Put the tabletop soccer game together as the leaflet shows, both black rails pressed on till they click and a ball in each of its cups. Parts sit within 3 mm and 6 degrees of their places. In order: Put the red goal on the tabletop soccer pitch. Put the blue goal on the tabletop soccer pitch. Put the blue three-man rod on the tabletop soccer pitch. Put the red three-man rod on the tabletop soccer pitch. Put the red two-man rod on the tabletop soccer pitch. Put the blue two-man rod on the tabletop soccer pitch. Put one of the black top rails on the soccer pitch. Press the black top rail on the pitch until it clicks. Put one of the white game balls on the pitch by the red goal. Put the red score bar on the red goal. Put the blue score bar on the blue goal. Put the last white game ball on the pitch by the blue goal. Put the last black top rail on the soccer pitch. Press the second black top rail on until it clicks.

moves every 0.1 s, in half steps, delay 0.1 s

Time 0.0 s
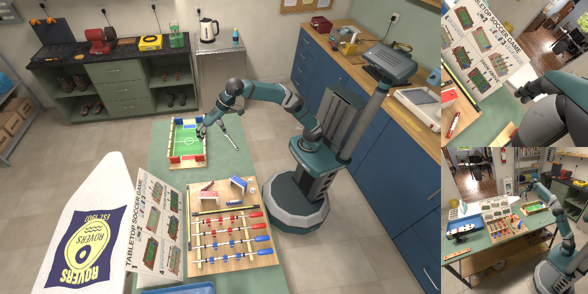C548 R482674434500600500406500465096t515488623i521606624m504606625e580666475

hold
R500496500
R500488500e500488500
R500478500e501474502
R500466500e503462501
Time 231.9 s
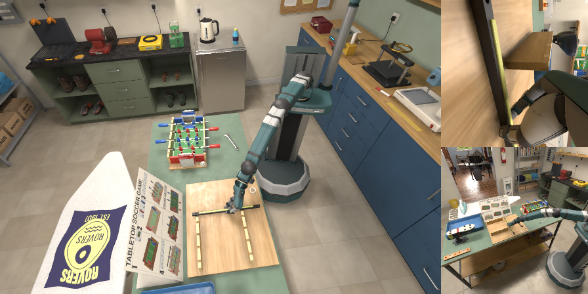C548 R495753382433573489513497401002t515534624i516559626m506544571e569677484

R500432507m500500497
R500434536500502500500
R503446568500506500500
R505462596500508500500
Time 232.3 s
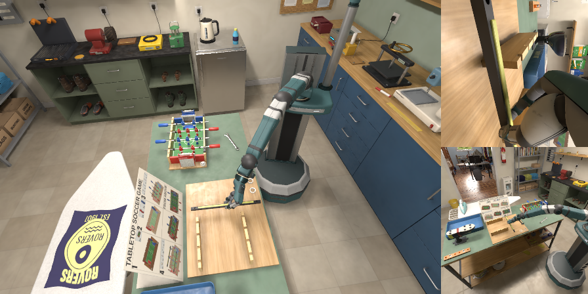C548 R495740387433573490512497401003t514534625i516559626m506544567e570660488

R505476610502508499500t501506498i501494498
R504484616502510499500t501507498m500500499
R504486616502510499500i501493498m500500498
R502486617502512499500t501508498i501493498
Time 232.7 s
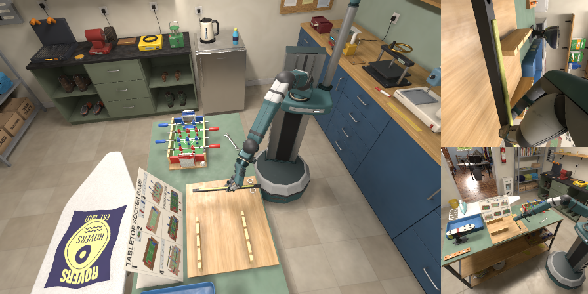C548 R497735408432573493506497400002t515534624i516558625m506544567e571640498

R502486617502512499500i501492498m500501498
R502486617502512499500m500501498
R502486617502512499500m500501498
R502484617502514499500
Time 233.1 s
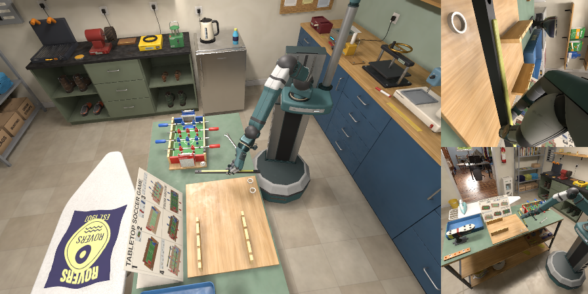C548 R499732432432573499498497400003t515534624i516558626m506545564e574627508

R501484618500514500500
R501486618500514500500
R501486618502516499500
R501486618502516499500
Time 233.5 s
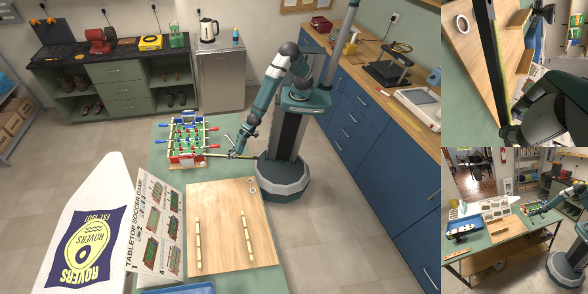C548 R500729458432573506487497401003t515534624i516558626m506545564e577618519

R501486618502518499500
R501484618500518500500
R501484618500520500500
R501484618502520499500
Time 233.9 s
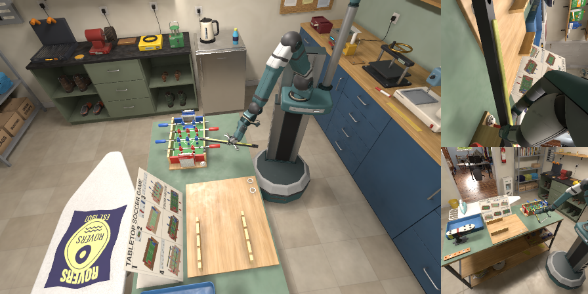C548 R501726481434573514475497403003t515534624i516558626m506545564e581612530

R501484618502522499500
R501486618502522499500
R501486618501524502500
R499484619501524502500
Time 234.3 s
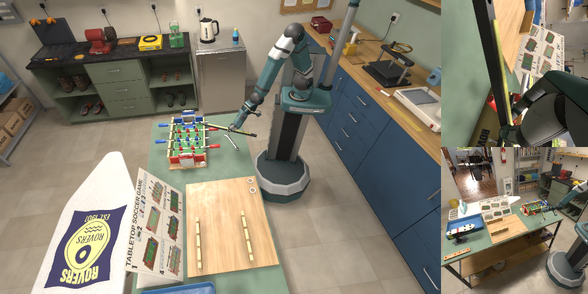C548 R503723504437574524461497408003t515534624i516558626m506545564e586607540

R499486619500526500500
R501494618502526499500
R501506611502524499500
R499532580502518499500
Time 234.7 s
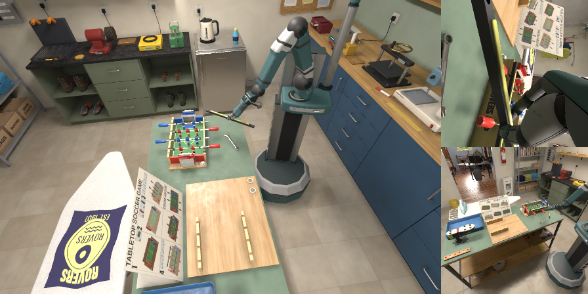C548 R504721527442574534446497416003t515534624i516558626m506545564e590604547

R497552548500512500500
R496544522
Rt501506498i501495498
Rt500504499i500496499m500499501
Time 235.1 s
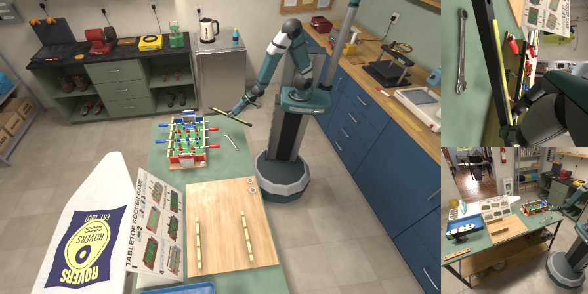C548 R504729533444574537442497419003t515534624i516558626m506545564e582607546

Rm500499503
Rm500499503
Ri501495498m500500503
B500500504
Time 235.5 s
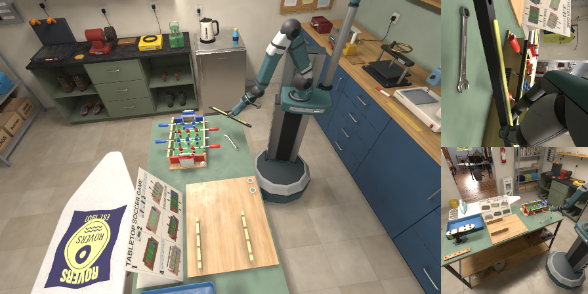C548 R504729533444574538442497419003t514533624i516559626m507544566e582607546

B500500518
B500500537
R502500499 B500500554
R502500499 B500500563
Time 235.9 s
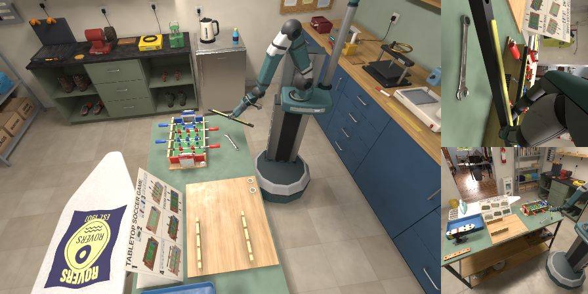C548 R506729525441574534447497415003t514533625i516558625m507544568e584607543

B500500565
B500500558
B500500545
B500500526
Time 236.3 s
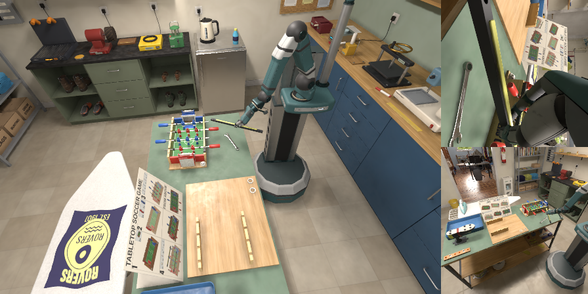C548 R516729506436574523463497407003t514533625i516558625m507544568e589607538

B502500509
R498500501 B507500499
B515500498
B524500499
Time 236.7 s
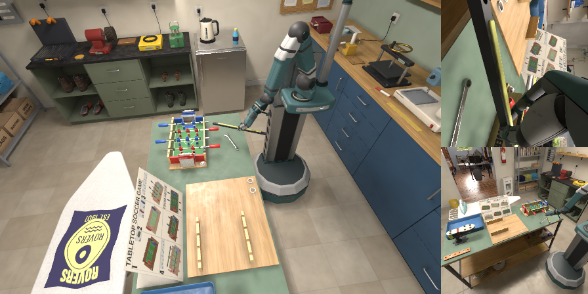C548 R518729502436574521465497406003t514533625i516558625m507544568e589607535

B532500499
B540500499
B547500499
B553500500
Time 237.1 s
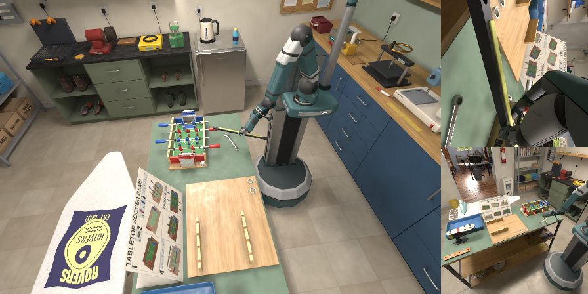C548 R519729488436574521465497406003t514533625i516558625m507544568e591607519

B559500500
B564500499
B569500499
B572500499
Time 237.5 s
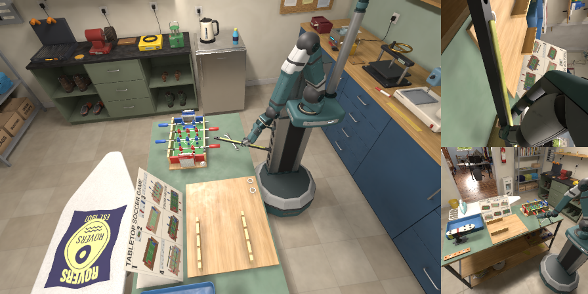C548 R521729464436574522465497406003t514533625i516558625m507544568e593607494

B574500499
B575500499
B576500499
B576500499
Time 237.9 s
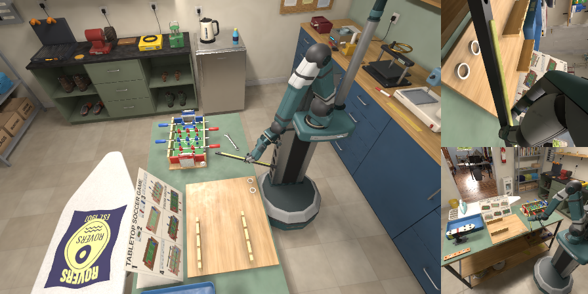C548 R523729434436574522465497406003t514533625i516558625m507544568e595607463

B574500499
B572500499
B569500499
B564500499
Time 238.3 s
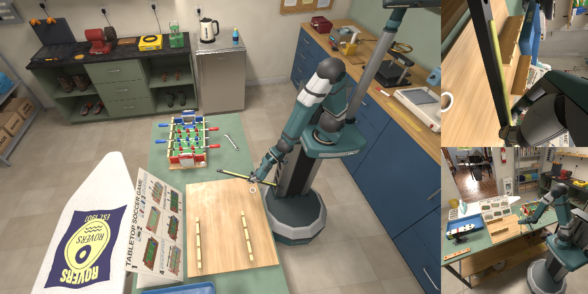C548 R525729404436574522465497406003t514533625i516558625m507544568e597607434

B559500499
B554500499
B547500500
B540500500
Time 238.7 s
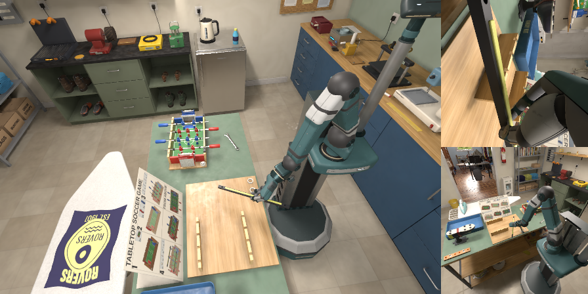C548 R527729381436574522464497407003t514533625i516558625m507544568e599607411

B532500500
B525500499
B516500500
B508500500
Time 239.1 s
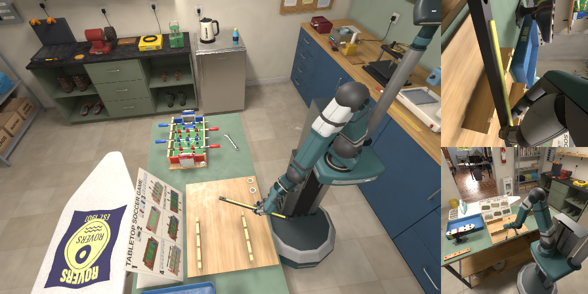C548 R528729368436574522464497407003t514533625i516558625m507544568e600607401

hold
hold
hold
hold
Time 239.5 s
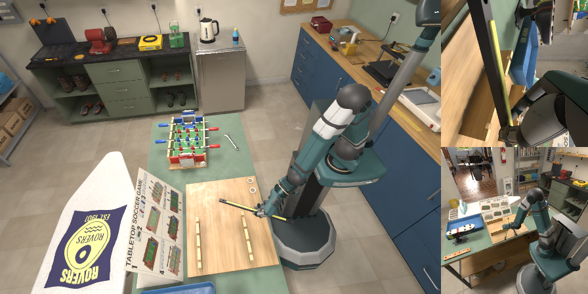C548 R528729367436574522464497407003t514533625i516558625m507544568e600607400

R480508521498508501500
R457516544498516501500
R440524561498522501500
R432526571497524502500
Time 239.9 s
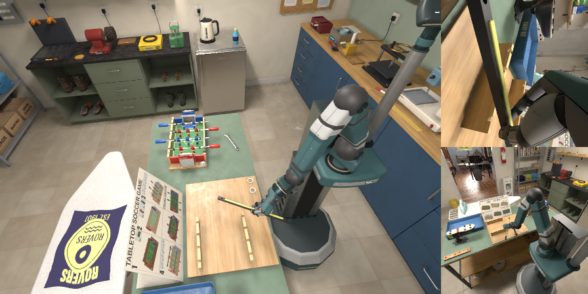C548 R522731373437574526458496409003t514533625i516558625m507544568e594610401

R429526577497524502500t501507498
R428528578497524502500i501495498m500500499
R429530577497524502500t501508498i501494498m500500498
R434534574497522502500t501508498i501493498m500500497
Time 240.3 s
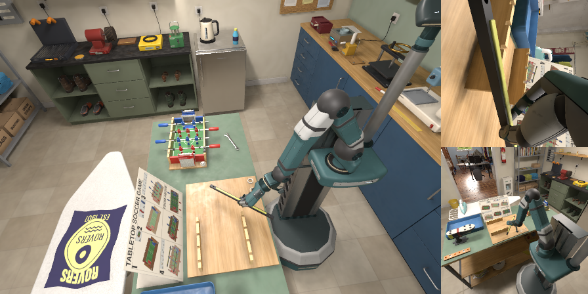C548 R508737388442574534443493418003t514534624i516558625m507544567e582616404

R450542558499516503500i501492498m500500497
R465552541499510503500t501508498
R481552522m500500498
R492542510500502500500
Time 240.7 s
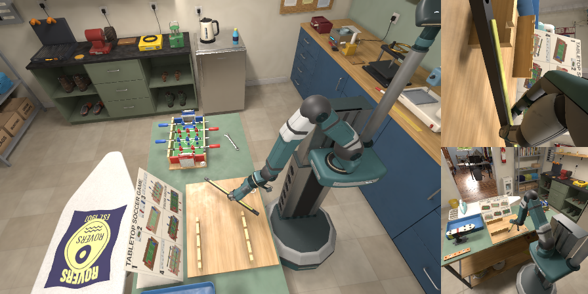C548 R499746398445574539436492424002t514534624i516558626m507545564e572625407

R499524503t501507498i501494498
Rt500505499i500496499m500500501
Rm500500503
Rm500500504
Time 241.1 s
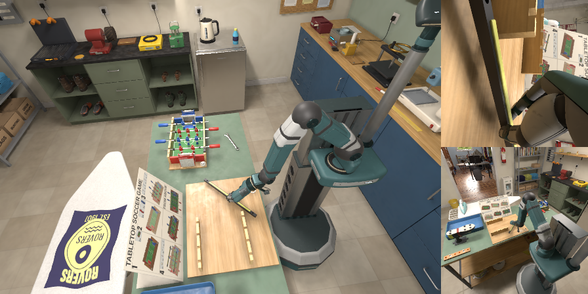C548 R499751399445574539435492424003t514534625i516559626m507544564e569627406

Rt501504499
hold
hold
hold
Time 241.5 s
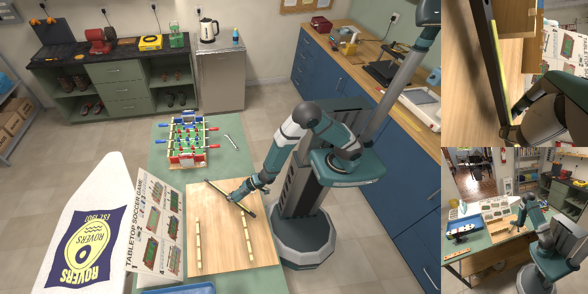C548 R499751399445574539435492424003t515534625i516559626m507544567e569627406

hold
hold
R503500501497502499500
R503500501496502501500
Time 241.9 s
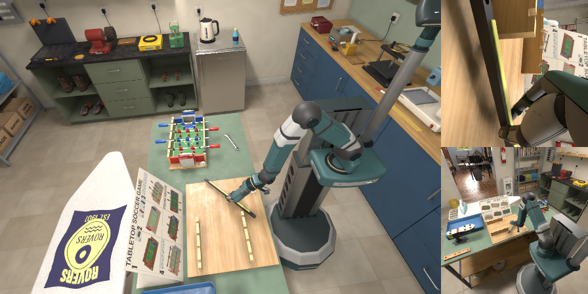C548 R499751399445574539435492424003t515533625i516559626m507545567e569627406

R501500502496504501500
R501502502
R501504502
R500506500
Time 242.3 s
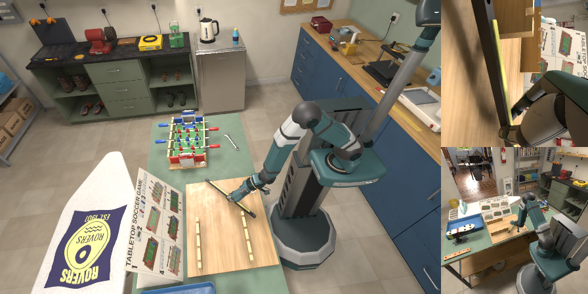C548 R499751399445575538434490426003t515533625i516559626m507545567e569627406

R500508500
R500508500
R500508500
R500508500
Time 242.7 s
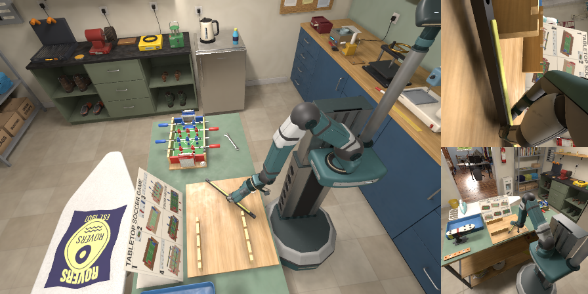C548 R499752399445575538434490426003t515533625i516559626m507545567e568629406

R500508500
R500506500
hold
hold
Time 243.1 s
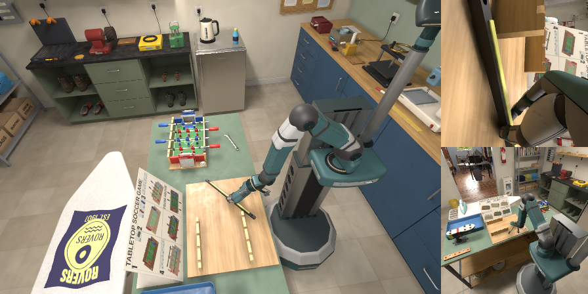C548 R499754399445574538434490426003t514534625i516559626m507545567e567630406

hold
Rt500502499i500498499
Rt500499500i500499500
Rt500498500i500502500
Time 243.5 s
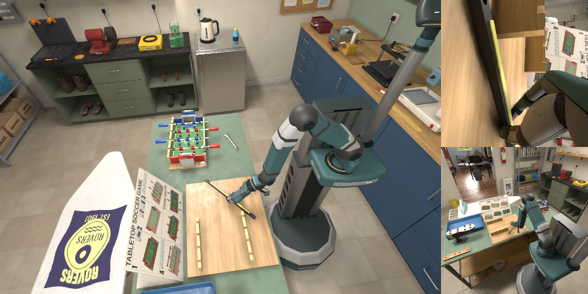C548 R499754399445574538434490426004t514533624i515560626m507545567e567630406

Rt500495500i499504500
Rt500495500i499505499
hold
Rt501496500i500502500
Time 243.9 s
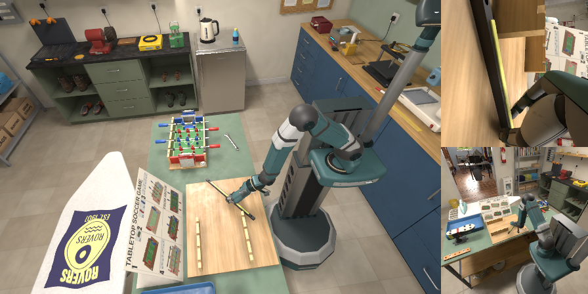C548 R499754399445574538434490426009t513530624i515564625m507545567e567630406

hold
R500490500t501497501
R502468499
R502462499t501500501m500500502
R502476499t501502500
